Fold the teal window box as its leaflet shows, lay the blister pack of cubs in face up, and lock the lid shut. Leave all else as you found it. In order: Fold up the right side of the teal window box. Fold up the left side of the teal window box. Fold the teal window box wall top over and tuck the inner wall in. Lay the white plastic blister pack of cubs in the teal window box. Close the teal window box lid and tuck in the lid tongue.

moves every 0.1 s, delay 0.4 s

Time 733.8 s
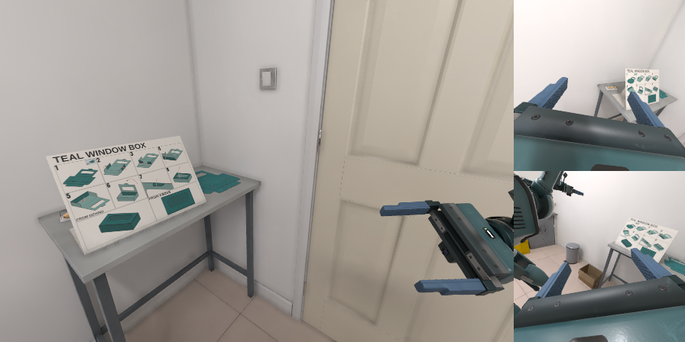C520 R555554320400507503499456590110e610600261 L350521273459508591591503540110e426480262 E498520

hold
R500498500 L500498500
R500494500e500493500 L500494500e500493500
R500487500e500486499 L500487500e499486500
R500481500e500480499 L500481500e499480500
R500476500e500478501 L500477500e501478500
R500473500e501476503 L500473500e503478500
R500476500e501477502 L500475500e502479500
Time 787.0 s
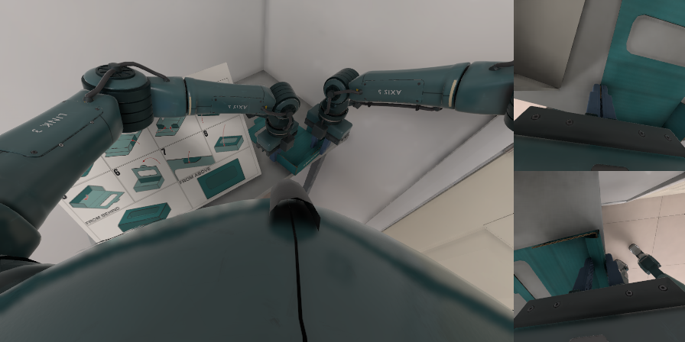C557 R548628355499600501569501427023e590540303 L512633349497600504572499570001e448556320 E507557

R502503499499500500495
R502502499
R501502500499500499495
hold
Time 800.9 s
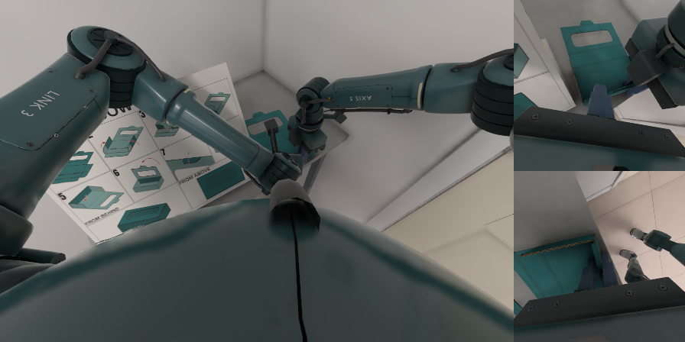C558 R535631348503600494543494410012e581541305 L512620342505569572600500493000e448544321 E507557

hold
hold
hold
L500504500
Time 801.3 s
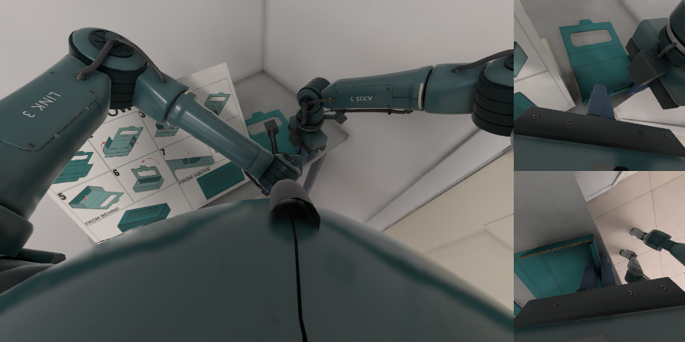C557 R535631348503600495543494410007e581541305 L512621342505569572600500493000e448545321 E507557

R500501500498500499500 L500505500
L500505500
L500506500499500500500
R500500499
hold
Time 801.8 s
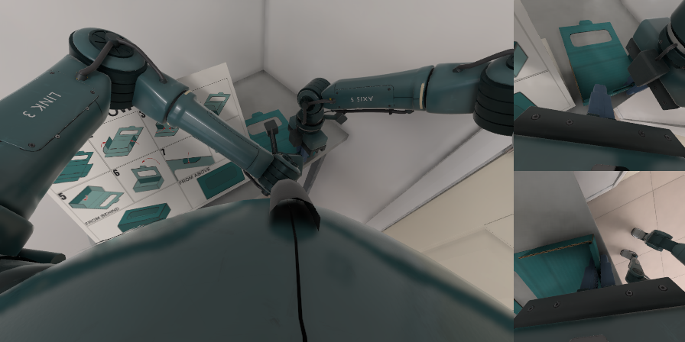C557 R535631348502600495543495410007e581541305 L513621342505569572600500493000e448545321 E507557

hold
R500500500500500500505 L500503499
R500499500502500501500 L500500499
R500499501503500501500 L500498499e501494501
R500500501503500501500 L500498500
R500500501 L500498500
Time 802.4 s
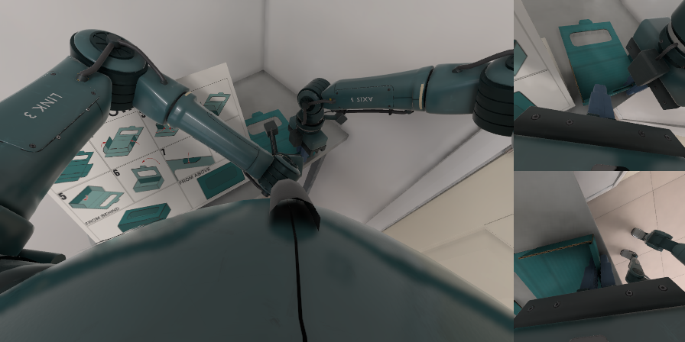C557 R535632348502600495543495410007e581541305 L513621342505569573600500493000e448545321 E507557

L500499500
hold
R500500500500500500496
hold
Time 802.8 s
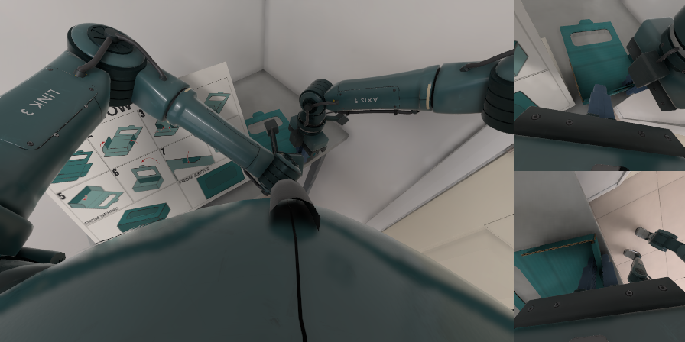C558 R535631348500600500543500410012e583540305 L513620341505569572600500493000e449543321 E507557

hold
hold
hold
hold
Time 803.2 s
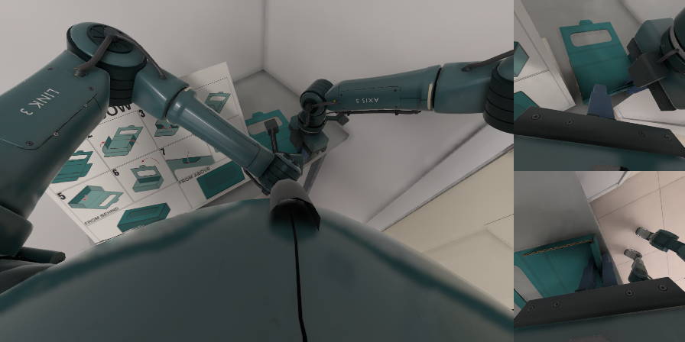C558 R535631348500600500543500410007e583540305 L513620341505569572600500493000e449543321 E507557

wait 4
L500501500
L500502500
L500503500
L500504500
L500505500
L500506500
L500507500
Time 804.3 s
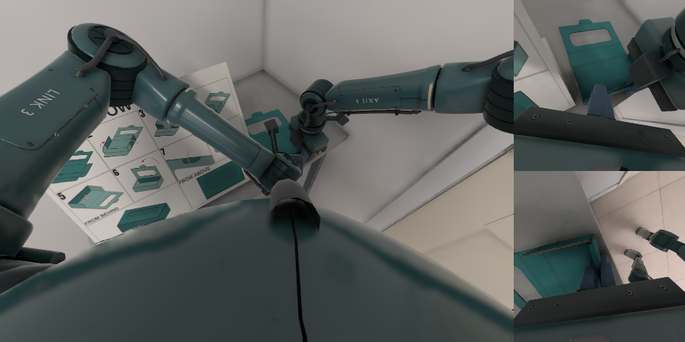C558 R535631348500600500543500410007e583540305 L513620341505569572600500493000e449544321 E507557

hold
L500506499
hold
hold
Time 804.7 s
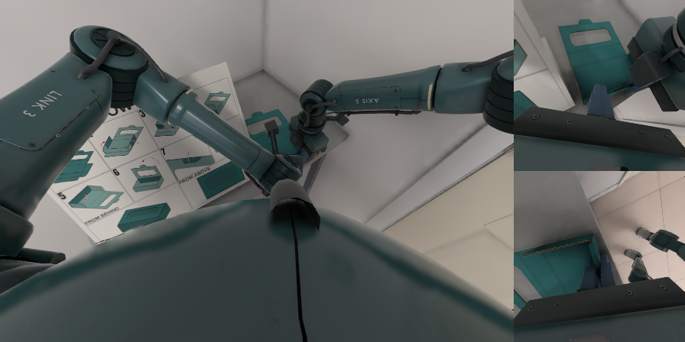C557 R535631348500600500543500410007e583540305 L513621341505569572600500493000e449544322 E507557

hold
hold
R500501501
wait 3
R501500501500500500515 L500497499
R501499501500500500517 L499487498498501501500
R501495501 L495474499499502505500
R500487500 L490465498500502509500
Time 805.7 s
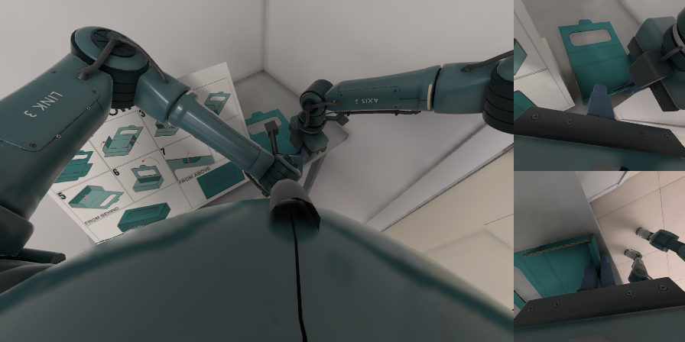C557 R535631348500600500543500410007e583540305 L513621341505568573600500494000e449545322 E507557

R500475500 L485458499500501512500
R501466501500500500495 L480453499499501514500e493459499
R505466506500503500500 L476448499498502514500e487453496
R510471513500506500491 L472445500497503514500
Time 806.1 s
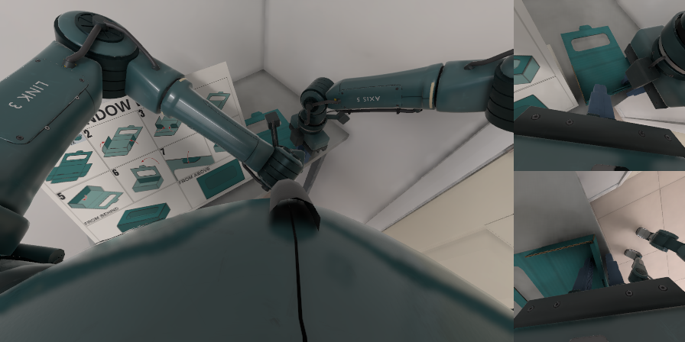C558 R535629348500600500543500410024e583539304 L511613340503570572600504492000e448540322 E507557

R516469520499510500500 L469445501496503513500
R519463524499512500495 L466446502495504512500
R521460526500513500500 L463449503494504509500
R520462525500512500495 L460451505493504507500
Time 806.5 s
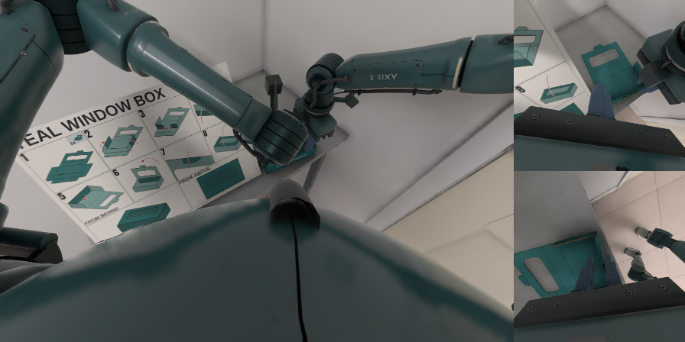C557 R536616350500600501541500409015e586532304 L503592340491571570597523489000e444524321 E507557

R516469521500510500500 L457455507491505505500e446479473
R512478515500507499500 L454459508491506503511e443487469
R506488508500504499500 L451464510490507500500e441499466
L449470512490508498520e443510464
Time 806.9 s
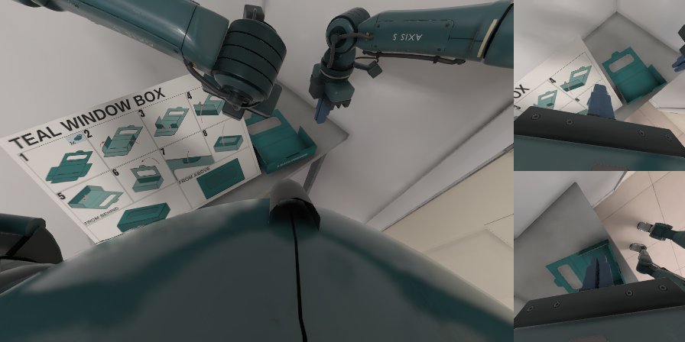C558 R544600360500600500524500403000e588526303 L488570340484575565591536481000e428508315 E507557

L447478514490509496500e446518462
L445485515489510494513e453524463
L444494515489511492500e459528464
L444503515490512490513e467529467
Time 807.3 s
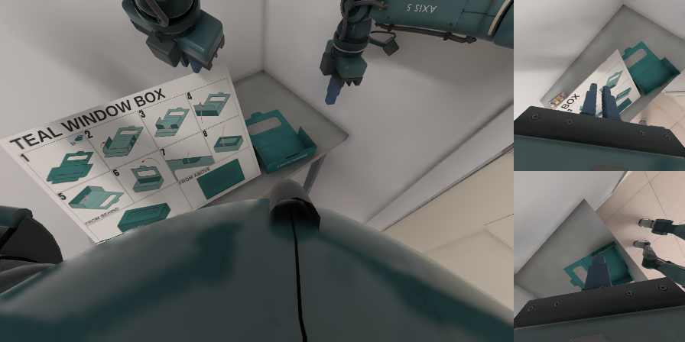C558 R549593365500600500515500401000e586523303 L468554344488583554588534467015e404503302 E507557

L445514515492512490500
L447522514493513490513
L451531511495513491500
L454538508497513492511
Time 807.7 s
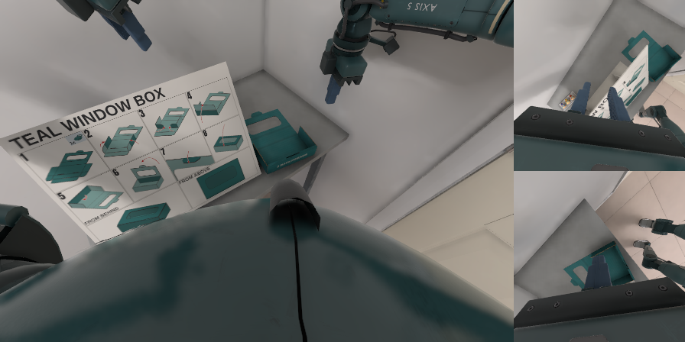C558 R548592365500600500515500401000e586523303 L444549349505591541585518450037e383512287 E507557

L458544504498513494500
L461547500500513496508
L464550497502512498500
L466552495503510500505
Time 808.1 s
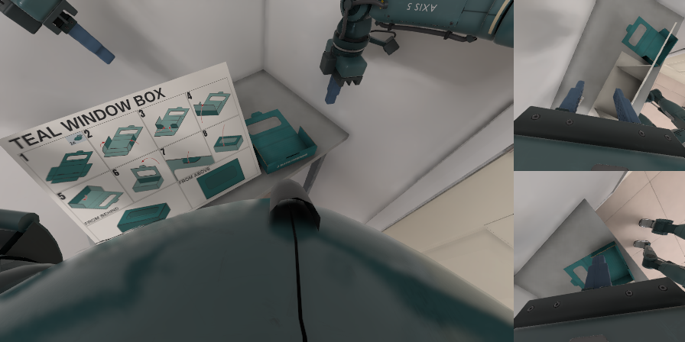C558 R548592365500600500515500401000e586523303 L422559354526592529575500434058e374524275 E507557

L468554492503510502500
L470553490504509504500
L473550489505508505500
L477545489505507505500
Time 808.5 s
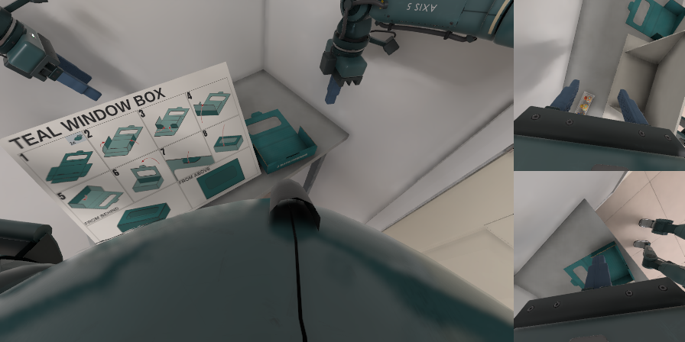C558 R548592365500600500515500401000e586523303 L406580354536590523562496421075e371531268 E507557

L480538490504505505500
L484531491504504505500
L488525493503503505500
L491518494502502504500
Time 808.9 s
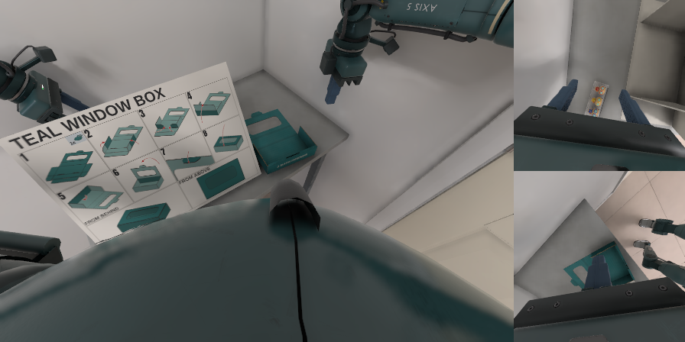C558 R549592365500600500515500401000e586523303 L393602349534591524551503414076e369535264 E507557

L495509497
L498503499
hold
hold
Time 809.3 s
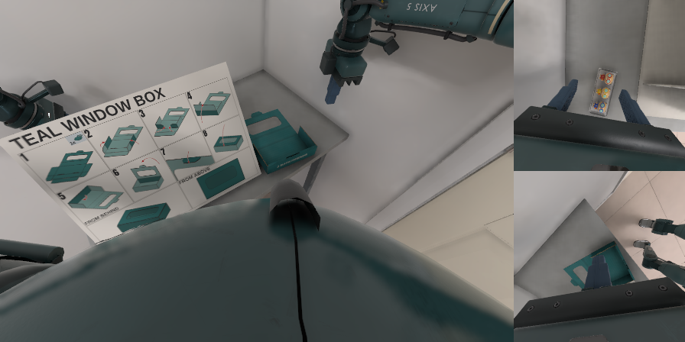C558 R549592365500600500515500401000e586523303 L387615345529592526545511411076e369537261 E507557

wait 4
L501500500
hold
hold
hold
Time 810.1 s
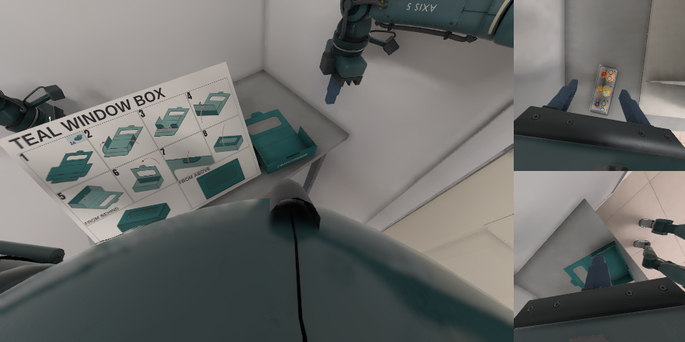C558 R548592365500600500515500401000e586523303 L386616345528592527545512411076e369537261 E507557

L500507497
L500515494500500500496
L501522492
L501526493501500500496
L501524496
L500518499
L500509500e501499508
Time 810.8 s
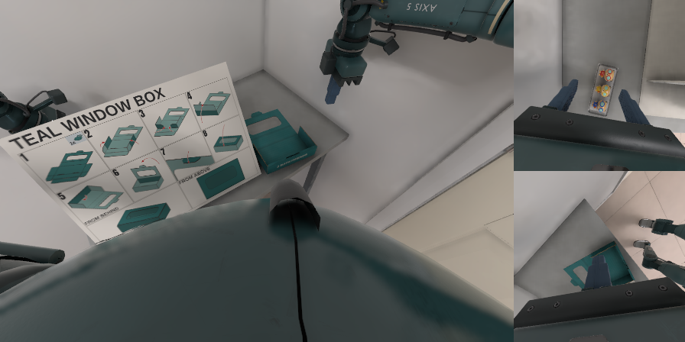C558 R548592365500600500515500401000e586523303 L387619344528592526545512411072e369537261 E507557

hold
hold
L500500500500500500496
hold
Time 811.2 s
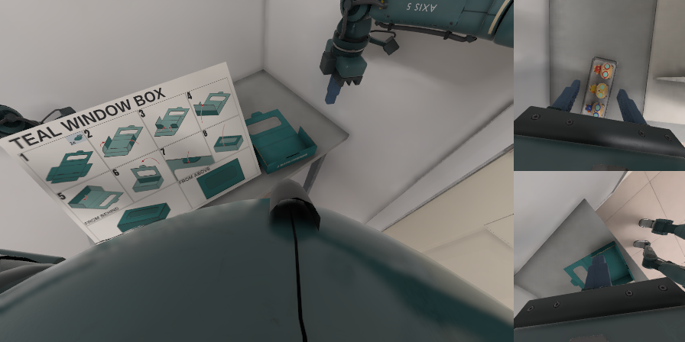C558 R548592365500600500515500401000e586523303 L387629342528592527545512411068e369538263 E507557

L500500500500500500496
hold
L500500500500500500496
hold
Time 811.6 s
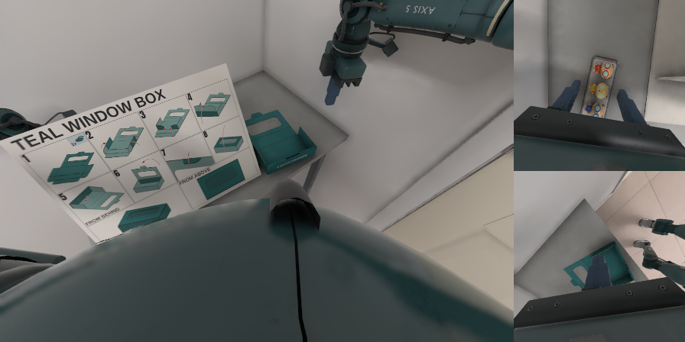C558 R549593365500600500515500401000e586524303 L387630342528592527545512411064e370538264 E507557

L501500500500500500496
hold
L500500500500500500496
hold
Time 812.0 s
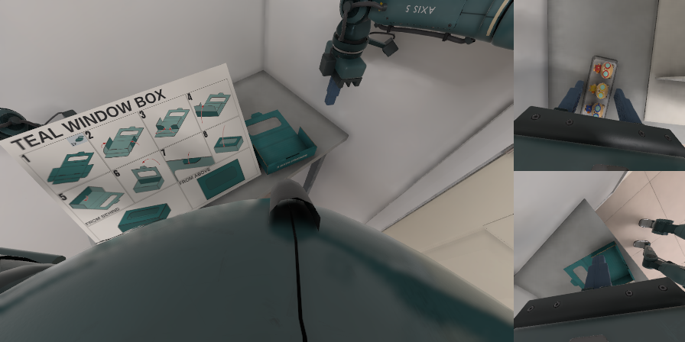C558 R548593365500600500515500401000e586524303 L387630342528592527545513411056e370538264 E507557

L500500500500500500496
hold
L500500500500500500496
hold
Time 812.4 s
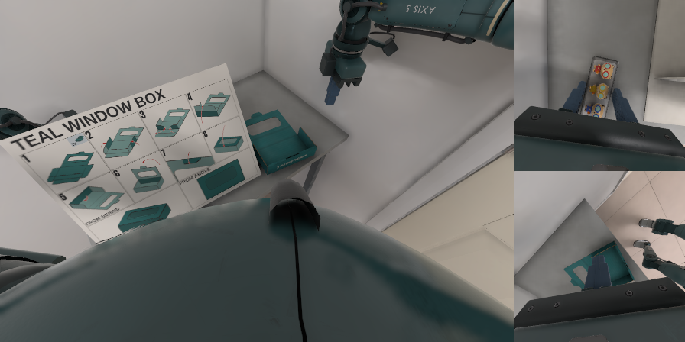C558 R548593365500600500515500401000e586524303 L387630342528592527545513411048e370538264 E507557

L500500500499500500496
hold
hold
L500493500
L500484500
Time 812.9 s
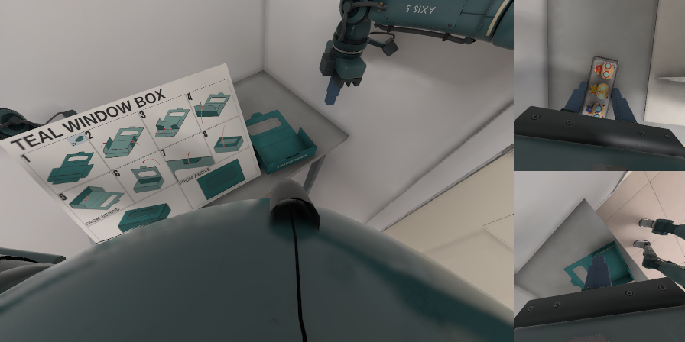C558 R548593365500600500515500401000e586524303 L387630342528592527545513411045e370538264 E507557

L500476500
L501470499
L505463500498501500500
L511458502497501500500
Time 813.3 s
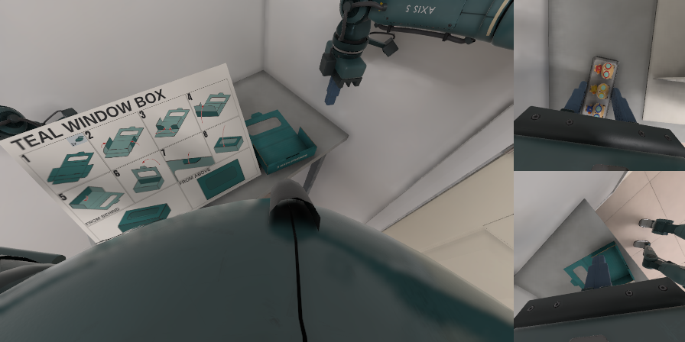C558 R549593365500600500515500401000e586524303 L387628342528592526545512411045e370538264 E507557

L520457508497501500500
L528458515497500500500
L534461521497500500500
R500500500 L538465524497500500500
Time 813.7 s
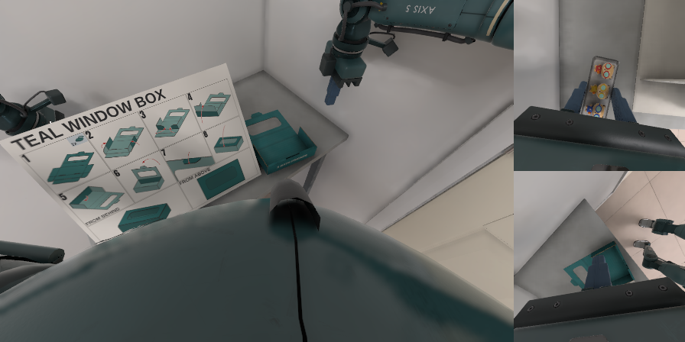C558 R549593365500600500515500401000e586524303 L388614342528593525544511411045e368537259 E507557

Re500500499 L540469526e511489535
L541471527499500501500
L541472528499500501500
L543475528
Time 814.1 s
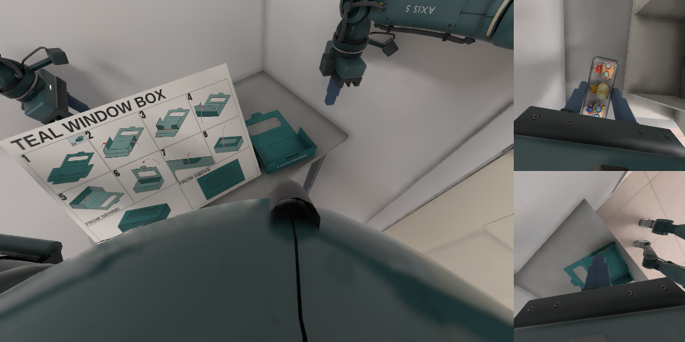C558 R548593365500600500515500401000e586524303 L401597349528594521544507411045e369535263 E507557

L545477528
L546478528500500501500
L546479527
L547480526500500501500e534484535
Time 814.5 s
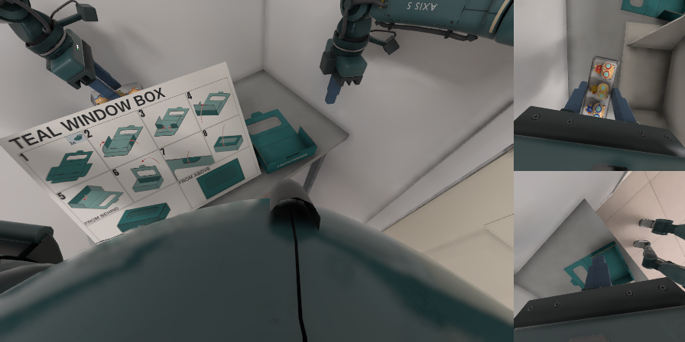C558 R548592365500600500515500401000e586523303 L418584361527594519544505411045e375529279 E507557

L548483525500500501500
L549484525
L550488523501500501500
L552489521501500501500
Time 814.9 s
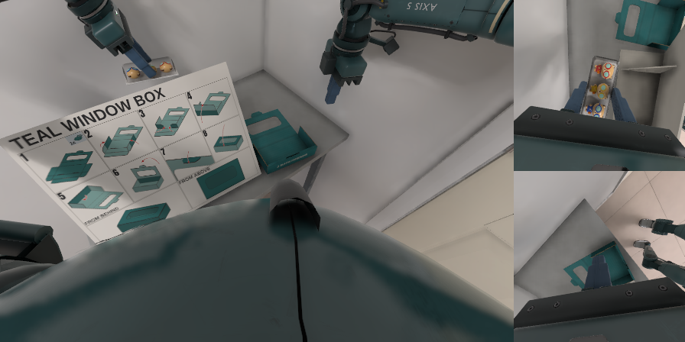C558 R548592365500600500515500401000e586523303 L437575373526595518544505411045e387524295 E507557

L553492517501500501500
L555495514501500501500
L555501510501499501500
L556506505502499501500
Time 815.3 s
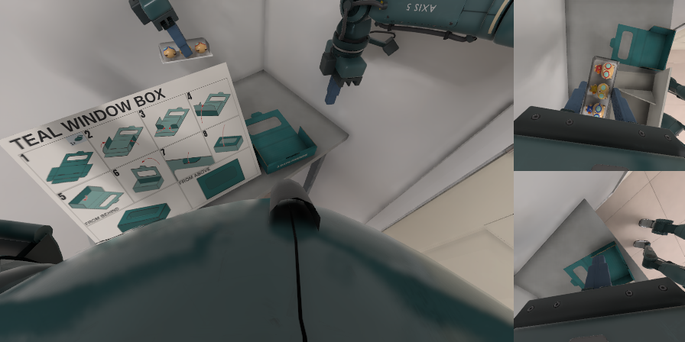C558 R548593365500600500515500401000e586523303 L458569384524595519544506411045e403519308 E507557

L554514498e538501509
L551520491502500500500
L545527484502500500500
L540532478502500499500
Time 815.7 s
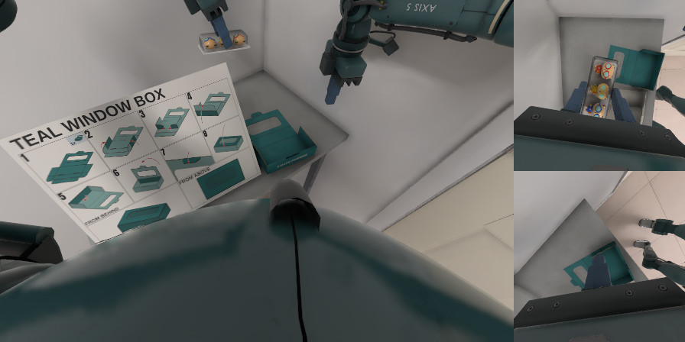C558 R548593365500600500515500401000e586523303 L482568389523595520545508411045e423518317 E507557

L534537474
L529539471501499498500
L523541468501499498500
L518542467501500498500
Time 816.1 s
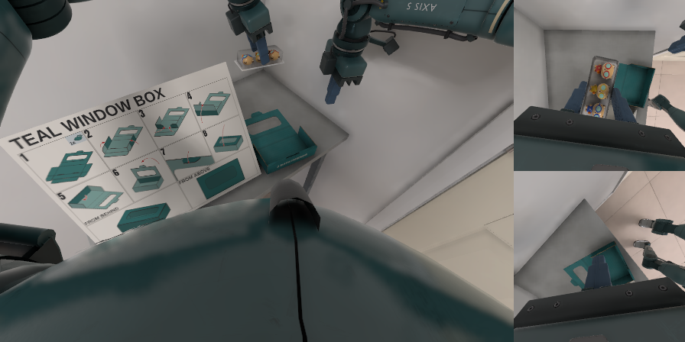C558 R548592365500600500515500401000e586523303 L503577385522595523545511411045e437519320 E507557

L513540469501500498500
L509537472501500497500
L505531476
L502526480500500498500
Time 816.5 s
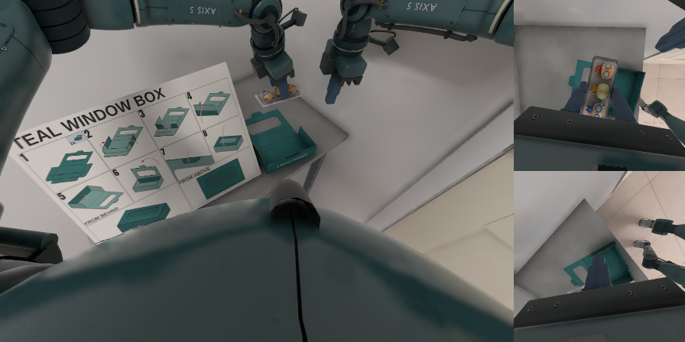C558 R548592365500600500515500401000e586523303 L515594373524594525546512412045e439524321 E507557

L501520485500500498500e499503500
L500515489e499503500
L501507494e500502500
hold
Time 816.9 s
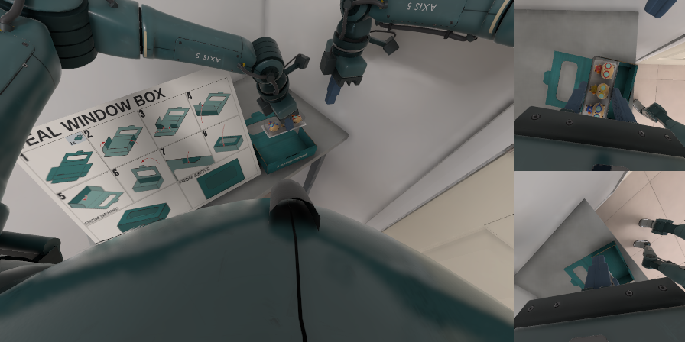C558 R548592365500600500515500401000e586523303 L518609362527593526546512412045e439529322 E507557

hold
hold
hold
L499507499
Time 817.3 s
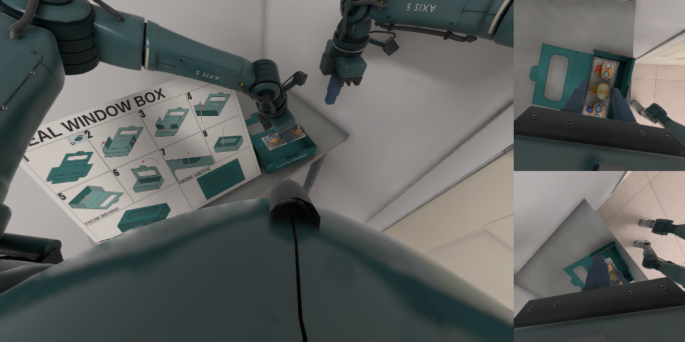C558 R548593365500600500515500401000e586523303 L519615358528592526546511412045e439531322 E507557

L498515499
L498523499
L499526500500501500500
L500523499
L500517500
L500511500
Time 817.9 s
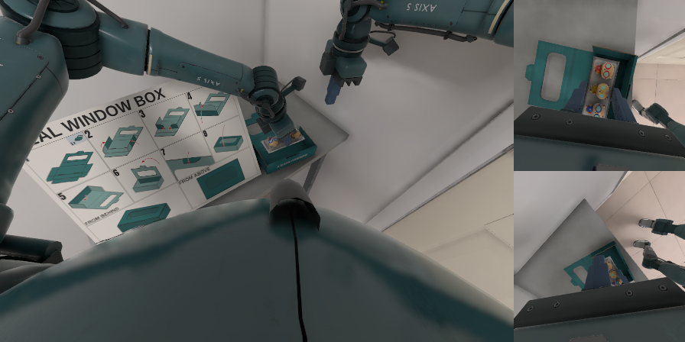C558 R548593365500600500515500401000e586523303 L518619357528592526546511412045e439533322 E507557

L500507500500500499511
hold
hold
hold
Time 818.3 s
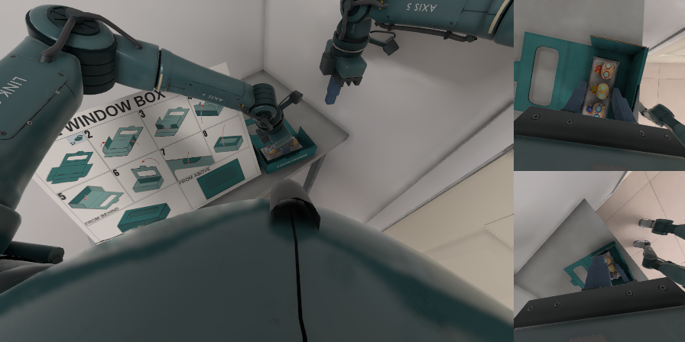C558 R548593365500600500515500401000e586523303 L518628357528592526545511411045e441539322 E507557

L500499500
L500494500
L500486500
L500477500
Re500500500 L500473498500499500496e496480500
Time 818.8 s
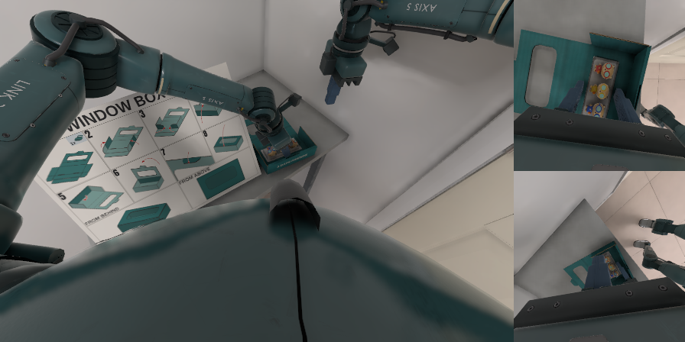C558 R548593365500600500515500401000e586523303 L518629357529592526545511411056e441540322 E507557

L498480495502492498500
L495491490505483495496
L493496485507475492496e484512499
Re500501500 L493495482509469490496e484524498
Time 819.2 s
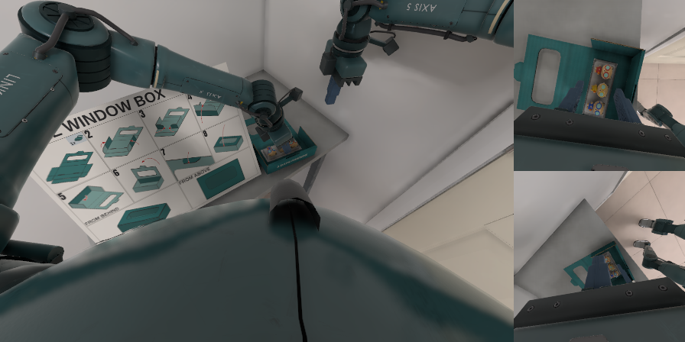C558 R548593365500600500515500401000e586523303 L518623357529592526545511411056e439537322 E507557

L492494482509466489496
L493493482510466488496
L493495482510466488496
L494497482510468489496
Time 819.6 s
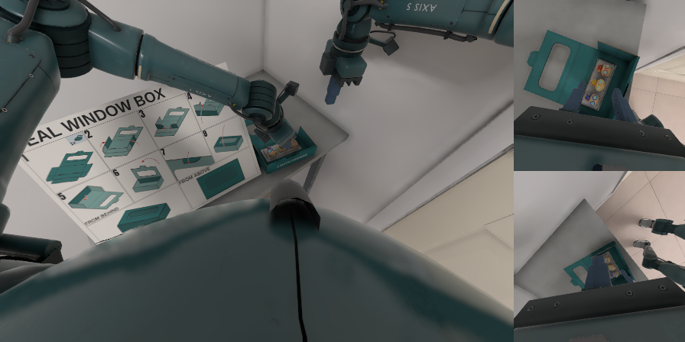C558 R548592365500600500515500401000e586523303 L516617353528588538564513424048e435533321 E507557

L497502485507475491496
L500507489505484494496e517516498
L500506495503492498496
L500503498501497500496
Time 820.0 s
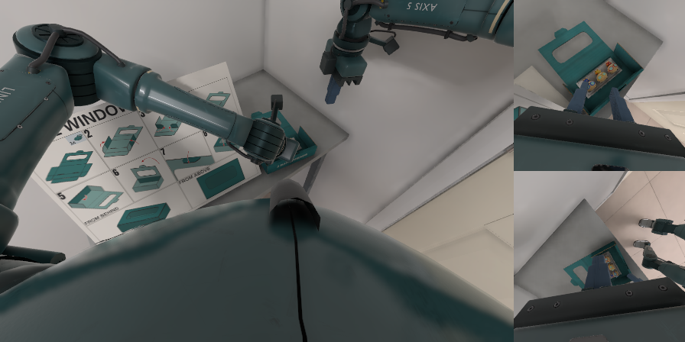C558 R548592365500600500515500401000e586523303 L513614345517576562594507465040e435545321 E507557

L500501499499499500496
L500500500499500500496
L500500500500500500496
L500500500500500500496
